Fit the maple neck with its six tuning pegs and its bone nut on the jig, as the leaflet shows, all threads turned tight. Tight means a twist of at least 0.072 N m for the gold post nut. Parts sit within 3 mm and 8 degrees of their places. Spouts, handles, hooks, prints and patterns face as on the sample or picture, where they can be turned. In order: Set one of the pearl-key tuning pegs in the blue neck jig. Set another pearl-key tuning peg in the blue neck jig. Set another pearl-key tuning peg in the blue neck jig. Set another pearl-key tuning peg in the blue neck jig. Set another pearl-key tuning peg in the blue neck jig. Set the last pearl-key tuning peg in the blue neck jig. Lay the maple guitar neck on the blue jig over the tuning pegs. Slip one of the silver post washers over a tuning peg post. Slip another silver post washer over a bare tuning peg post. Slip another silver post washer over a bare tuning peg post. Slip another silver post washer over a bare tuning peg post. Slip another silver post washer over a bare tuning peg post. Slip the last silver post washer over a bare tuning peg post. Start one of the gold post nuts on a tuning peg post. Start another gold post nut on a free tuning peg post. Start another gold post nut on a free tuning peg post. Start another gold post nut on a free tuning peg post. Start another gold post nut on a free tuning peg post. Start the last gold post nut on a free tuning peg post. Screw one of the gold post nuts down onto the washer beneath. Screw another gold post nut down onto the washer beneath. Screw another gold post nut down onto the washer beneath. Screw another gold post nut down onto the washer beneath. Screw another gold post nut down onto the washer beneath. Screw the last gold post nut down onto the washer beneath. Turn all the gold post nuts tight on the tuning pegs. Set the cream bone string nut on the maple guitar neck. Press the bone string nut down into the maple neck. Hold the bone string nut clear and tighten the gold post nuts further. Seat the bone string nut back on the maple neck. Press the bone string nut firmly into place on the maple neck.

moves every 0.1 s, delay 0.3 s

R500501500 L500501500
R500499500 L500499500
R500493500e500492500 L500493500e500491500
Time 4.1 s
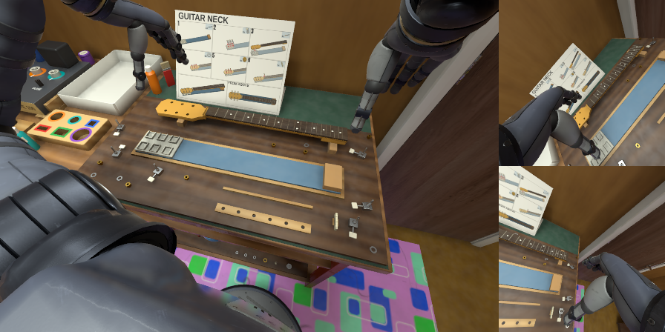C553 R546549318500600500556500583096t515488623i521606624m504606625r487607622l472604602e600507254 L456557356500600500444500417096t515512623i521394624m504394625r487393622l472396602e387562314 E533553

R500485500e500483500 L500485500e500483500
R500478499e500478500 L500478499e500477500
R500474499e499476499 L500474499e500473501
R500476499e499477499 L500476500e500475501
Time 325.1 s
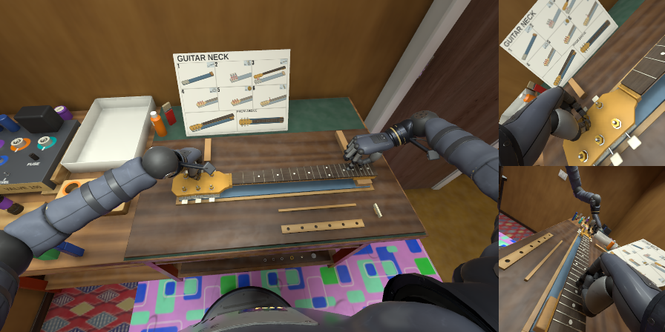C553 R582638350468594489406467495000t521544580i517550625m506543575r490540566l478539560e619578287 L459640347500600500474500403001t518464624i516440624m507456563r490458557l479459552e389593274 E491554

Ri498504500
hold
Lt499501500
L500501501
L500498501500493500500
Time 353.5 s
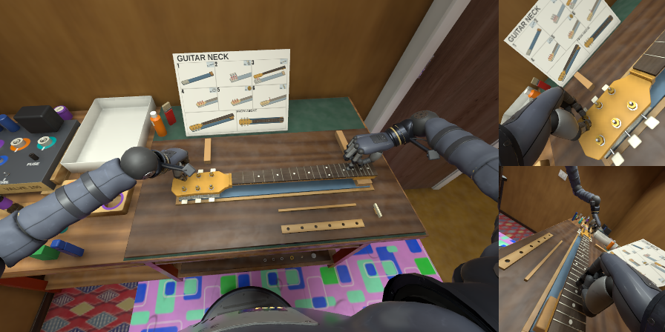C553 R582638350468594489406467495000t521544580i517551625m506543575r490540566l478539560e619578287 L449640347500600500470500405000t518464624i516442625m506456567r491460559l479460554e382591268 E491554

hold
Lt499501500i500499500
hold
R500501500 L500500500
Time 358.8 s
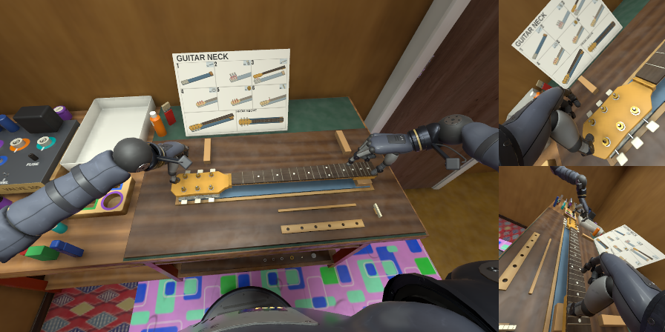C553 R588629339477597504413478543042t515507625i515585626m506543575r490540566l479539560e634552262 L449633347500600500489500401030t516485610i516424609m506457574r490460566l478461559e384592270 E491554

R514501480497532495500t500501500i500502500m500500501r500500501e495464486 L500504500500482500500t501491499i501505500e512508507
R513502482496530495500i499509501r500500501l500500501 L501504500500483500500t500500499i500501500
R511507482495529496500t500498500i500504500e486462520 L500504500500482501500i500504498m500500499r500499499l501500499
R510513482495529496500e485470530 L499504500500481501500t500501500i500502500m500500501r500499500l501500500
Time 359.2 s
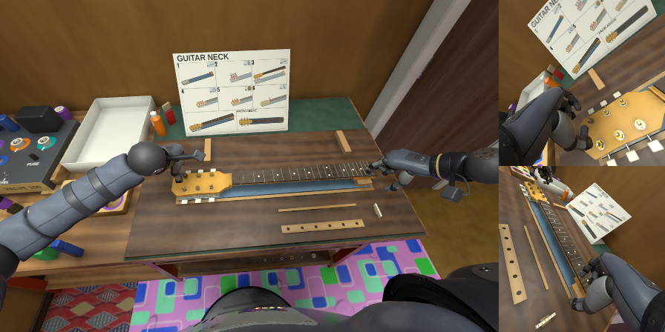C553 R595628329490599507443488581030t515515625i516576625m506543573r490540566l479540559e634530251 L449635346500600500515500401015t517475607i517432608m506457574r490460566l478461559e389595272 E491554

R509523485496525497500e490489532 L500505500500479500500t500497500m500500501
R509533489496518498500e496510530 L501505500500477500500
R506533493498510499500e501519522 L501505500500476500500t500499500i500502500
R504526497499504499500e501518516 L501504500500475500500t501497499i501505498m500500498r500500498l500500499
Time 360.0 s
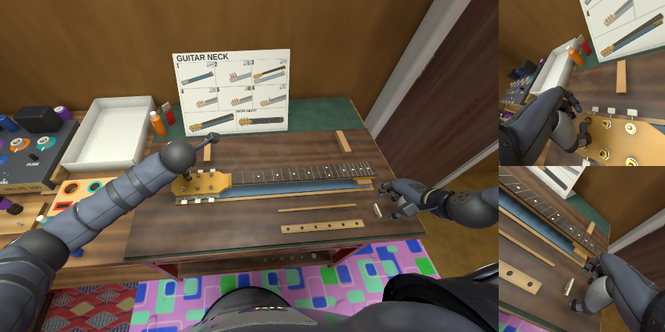C553 R602644318500600500495500600036t515512625i515582626m506543574r490540566l478539560e629525269 L448637346500600500571500430009t517471606i518438607m506457573r490459565l479461559e405604278 E491554

L501504500500485500500e495474523
L499502501500488500500e491470522
L498502500499491500500e494478516
L499501499499493500500e498486511
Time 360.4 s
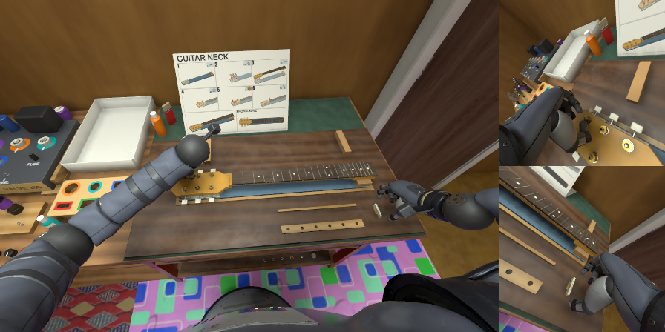C553 R602644318500600500495500600036t515511625i515582626m506543574r490540566l478539560e629526269 L449639346500600500588500453009t517470606i518437607m506457574r490460566l479461560e409600285 E491554

L500501499500495500500
L500501500
hold
hold
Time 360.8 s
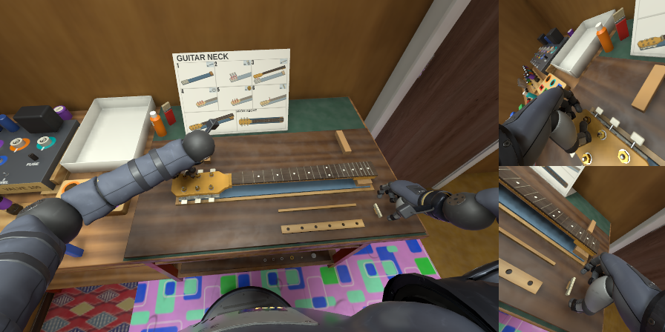C553 R602644318500600500495500600036t515511625i515582626m506543574r490540566l478539560e629525269 L448639346500600500594500465009t517470607i518436608m506457574r490460566l479461560e408593290 E491554

hold
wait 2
L501506499500499500500
L501511499500498500500
L501513500e502502500
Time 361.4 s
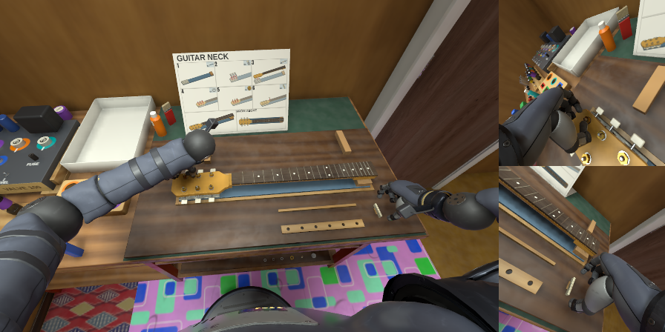C553 R602644318500600500495500600036t515511625i515582626m506543574r490540566l478539560e629525269 L448639346500600500594500466009t517470607i518436608m506457574r490460566l479461560e408594290 E491554

L500512500t500496500i500504500e501500500
L499508500500501500500t500495500i500505500
L500504500500502500500i500505500
Lt500497500i501505500
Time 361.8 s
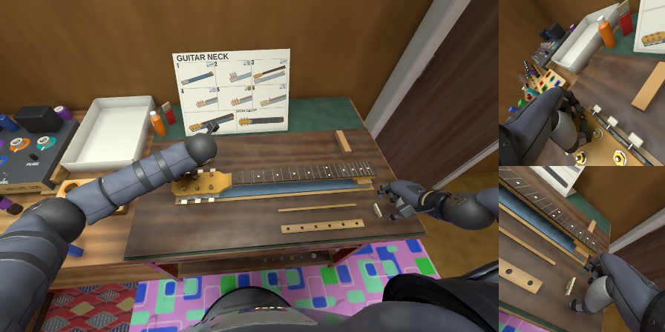C553 R602644318500600500495500600036t515511625i515582626m506543574r490540566l478539560e629525269 L449644346500600500595500467008t518470607i518437608m506457574r490460566l479461560e409595289 E491554

L500501499500502500500t500502500i500501500
L499501499500506500500t501494495i502509495m500500498r500500498l500500499
L500502500500512500500t502485490i503516489m500500497r500500497l500500497
L500501500500519500500t503478486i505520485m500500497
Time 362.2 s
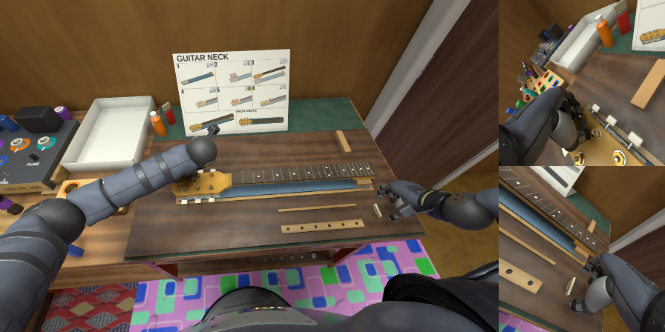C553 R602644318500600500495500600036t515511625i515582626m506543574r490540566l478539560e629526269 L449644346500600500594500465003t518467607i518441609m506457574r490460566l479461560e408595289 E491554

L500501501500524499500t502479487i504520486m500500497r500500497l501500497
L500501501500522499500t501477486i505522485m500500497r500500497
L500501501500516500500t500482490i504517489r500500498
L501501501500509500500t499494497i501506497m500500501r500500501l500500501
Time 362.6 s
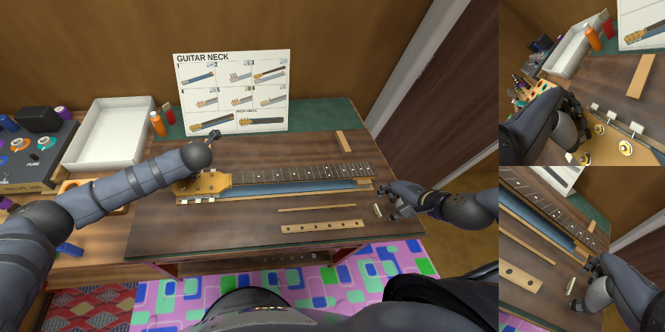C553 R602644318500600500495500600036t515511625i515582626m506543574r490540566l478539560e629526269 L448645346500600500579500439003t521466606i518441608m506457570r491460562l479461556e402593287 E491554

Lt499501499i500499499m500500502
Lt499503499i500498499r500500502
Lt499504500i499496500
Lt499504500
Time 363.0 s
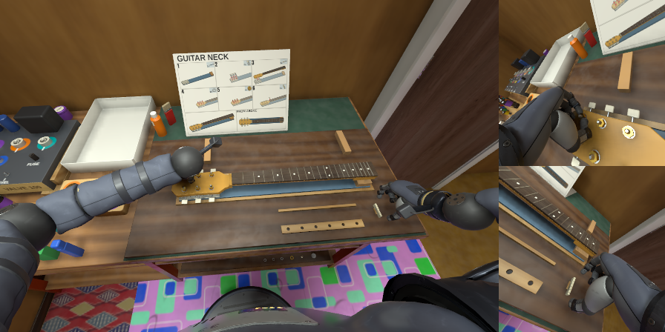C553 R602644318500600500495500600036t515511625i515582626m506543574r490540566l478539560e629526269 L448645346500600500572500431003t521466606i518441608m507457570r491460562l479461556e398591285 E491554

Lt499501500i499497500m500500501l500500501
Li500498500r500500501
Lm500500501
Lt499500501m500500502r500500502l500500501
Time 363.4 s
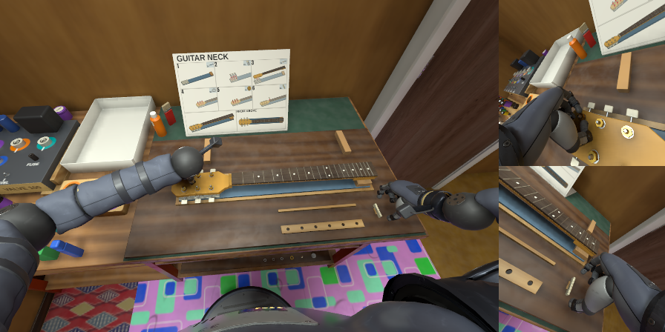C553 R602644318500600500495500600036t515511625i515582626m506543574r490540566l478539560e629526269 L449645346500600500572500431009t519470606i518436608m507457571r491460563l479461557e398591285 E491554

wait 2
L500501500500488500500e509501506
L500500500500476500500l500500501
L501501500500472500500
L501502500500474501500t499496500i500504500m500500501r499500501
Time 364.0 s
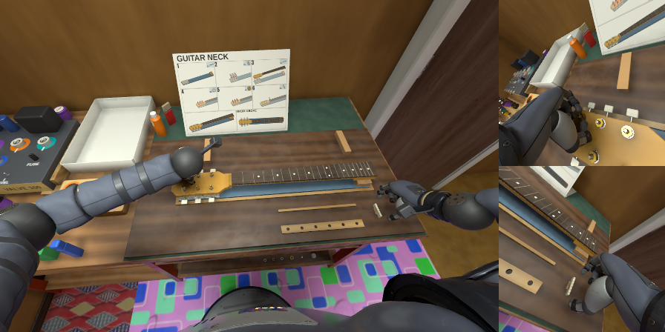C553 R602644318500600500495500600036t515511625i515582626m506543574r490540566l478539560e629526269 L449645346500600500576500435009t518470607i518436608m507457573r491460565l479461558e400592286 E491554

L500501500500484501500t499495500i500505500
Li500505500
Li501505500
L499501499500501500500t500499498i501504498
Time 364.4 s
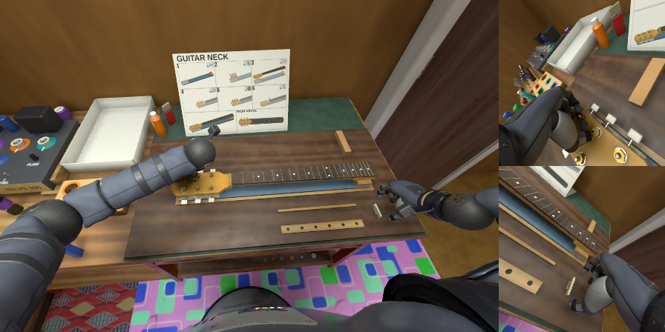C553 R602645318500600500495500600036t515511625i515582626m506543574r490540566l478539560e629526269 L449645346500600500594500465004t518467607i518439608m507457574r490460566l478461559e408595289 E491554

L499502500500506500500t501490493i502512493m500500498r500500497l501500498
L500502500500511500500t502481488i504518487m500500497
L500501500500518500500t503478486i505520486m500500497r500500497l501500497
L500501500500522500500t502477485i505522485m500500497r500500497e481490495
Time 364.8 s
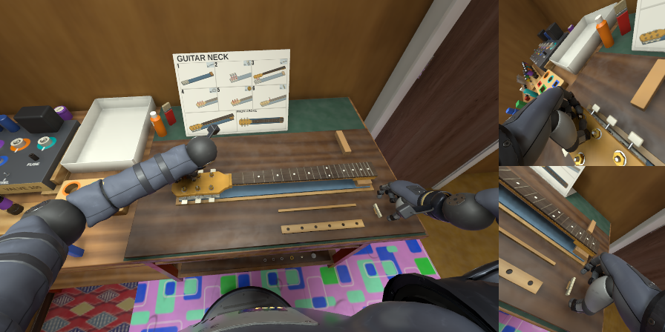C553 R602645318500600500495500600036t515511625i515582626m506543574r490540566l478539560e629526269 L448645346500600500592500461003t518467606i518441608m507457573r490460565l479461558e408595288 E491554

L500501501500520500500m500500497r500500497l501500498
L500501501500515499500t500482489i504517489l500500498
L500501501500508499500t499494497i501506497m500500501r500500501l500500501
Lt499501500i500499500m500500502
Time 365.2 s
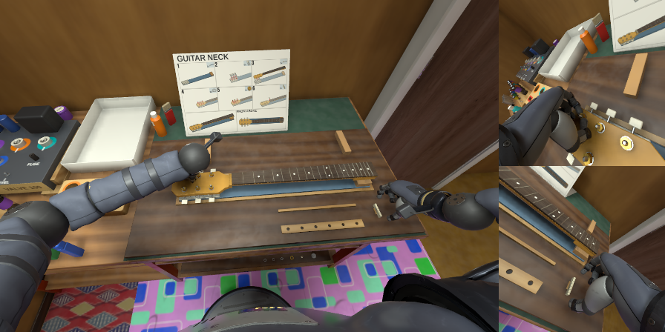C553 R602644318500600500495500600036t515511625i515582626m506543574r490540566l478539560e630526269 L449645346500600500579501439002t521466607i518441608m507457569r490460562l479461556e401592287 E491554

Lt499502500i500497500
Lt499504501i499496500
Lt499504500
Lt500502500i500498500
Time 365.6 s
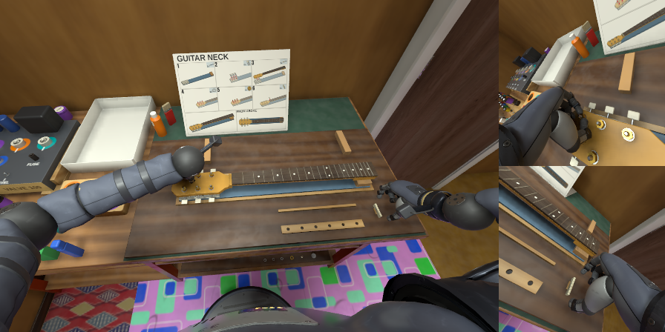C553 R602644318500600500495500600036t515511625i515582626m506543574r490540566l478539560e629526269 L448645346500600500574500433004t520467607i518440608m507457570r490460563l479461557e399591285 E491554

Lt500500499
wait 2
L500497500
L500493500
L500489500t499500500i499499499m500500502r500500501l500500501
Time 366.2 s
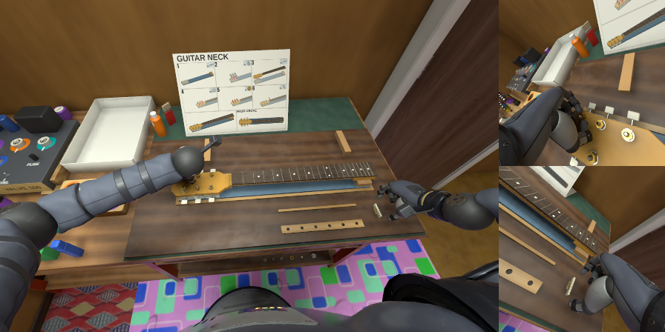C553 R602644318500600500495500600036t515511625i515582626m506543574r490540566l478539560e629526269 L448645346500600500575500433008t520470606i518437608m507457571r490460563l479461557e399591285 E491554

L500488500500499500500m500500503r500500502l500500502
L500492500500493501500t499501500i500499500
L501497500500486500500t499501500r500500502
L501500499500482500500l500500501
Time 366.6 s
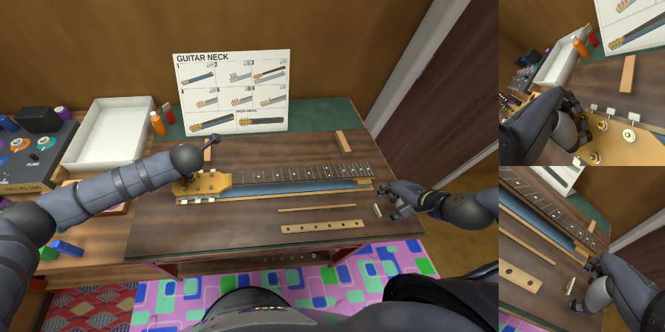C553 R602644318500600500495500600036t515511625i515582626m506543574r490540566l478539560e629526269 L448641346500600500575500433008t519470606i518436608m507457572r490460563l479461557e399590286 E491554

L501501499500483500500t499500500r500499501e514503508
L500501500500489500500m499500501
L499501500
hold
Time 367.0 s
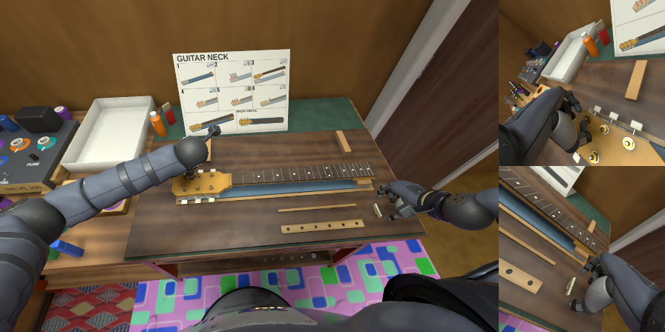C553 R602644318500600500495500600036t515511625i515582626m506543574r490540566l478539560e629526269 L449639346500600500587500450009t518470606i518436608m507457573r490460566l478461559e404592289 E491554

hold
L500501495
L501501489
L501501480500499500500
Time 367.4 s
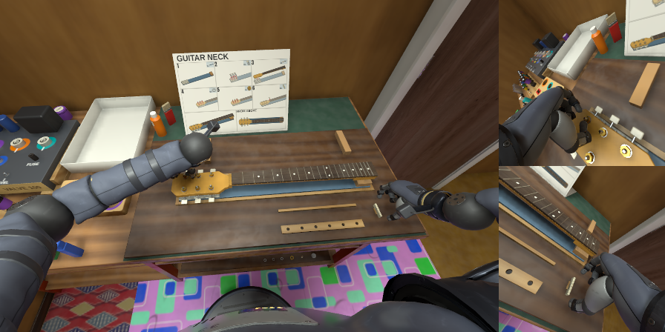C553 R602644318500600500495500600036t515511625i515582626m506543574r490540566l478539560e629525269 L449639346500600500590500456009t518470606i518436608m506457574r490460566l478461559e405592289 E491554

L501501474e491496497
L501501477e490488502
L500501485499499500500e493487504
L500501492499499500500e497493502
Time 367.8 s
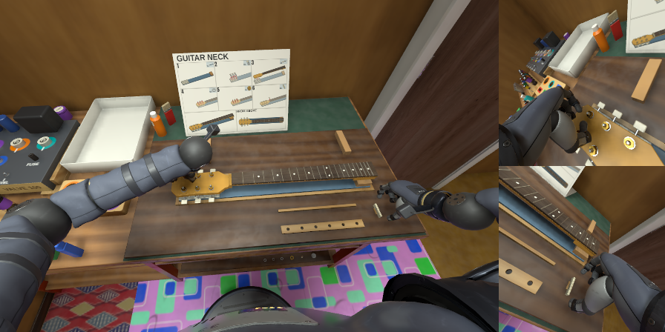C553 R602644318500600500495500600036t515511625i515582626m506543574r490540566l478539560e629525269 L449639340500600500590500456009t518470606i518436608m506457574r490460566l478461559e402592287 E491554

hold
hold
hold
hold
